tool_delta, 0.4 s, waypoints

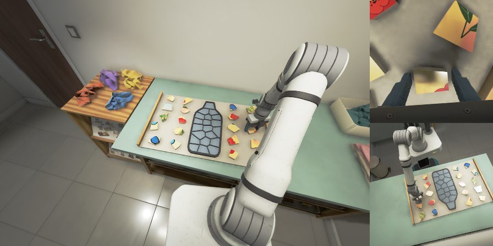R 403 711 516, 0 100 1, 98 0 18, 63. Base. Camera 739, 0 79 62, 100 0 0

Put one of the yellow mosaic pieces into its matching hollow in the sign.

R500500501500500500471 B500500500
